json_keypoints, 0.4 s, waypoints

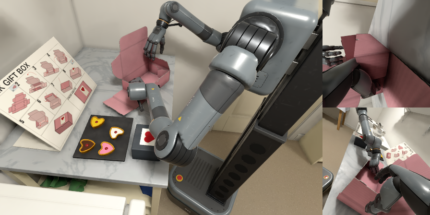R 512 -83 158, 0 -1 -100, 4 100 0, 69, tips 17 4 124, 27 90 125, 6 89 125, -16 90 121. L 541 112 26, 78 -4 -62, 5 100 -1, 0, tips 14 -37 122, 24 -51 123, 6 -51 123, -13 -50 120. Base. Camera 33 660 646, 35 -61 -71, -84 -55 6
{"right": {"points": [511.7, -82.3, 278.2, 510.1, -127.6, 158.4, 513.8, -38.3, 158.0], "thumb": [17.1, 3.8, 124.1], "index": [27.5, 89.8, 125.1], "middle": [5.6, 89.5, 124.8], "ring": [-16.5, 90.2, 121.4]}, "left": {"points": [447.0, 117.3, 100.0, 541.5, 122.0, 25.6, 540.5, 102.0, 25.8], "thumb": [14.3, -37.2, 122.0], "index": [23.9, -50.9, 123.4], "middle": [5.6, -50.6, 123.2], "ring": [-12.9, -50.2, 120.1]}, "base": [0.0, 0.0, 0.000]}

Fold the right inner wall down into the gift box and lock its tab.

{"right": {"points": [513.1, -129.4, 278.2, 511.0, -174.7, 158.4, 514.7, -85.5, 157.9], "thumb": [17.2, 3.2, 123.9], "index": [27.0, 90.1, 125.1], "middle": [5.6, 89.7, 124.8], "ring": [-16.0, 90.4, 121.3]}, "left": {"points": [448.6, 121.3, 85.2, 543.8, 125.9, 11.6, 542.7, 105.9, 11.7], "thumb": [20.7, -64.0, 110.0], "index": [22.9, -37.2, 116.9], "middle": [5.6, -44.5, 120.0], "ring": [-13.0, -47.7, 118.6]}, "base": [0.0, 0.0, -0.001]}
